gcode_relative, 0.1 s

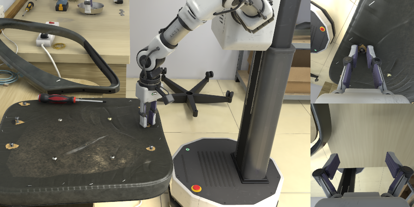R 679 -248 239, 0 0 -100, 0 -100 0, 96. L 437 466 93, 0 0 -100, 85 53 0, 20. Camera 516 1561 767, -8 -87 -49, -100 6 5

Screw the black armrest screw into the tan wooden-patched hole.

T2 G91 G1 X-0.1 Y-0.1 Z-1.6 A0.0 B0.1 C1.4 S19.4
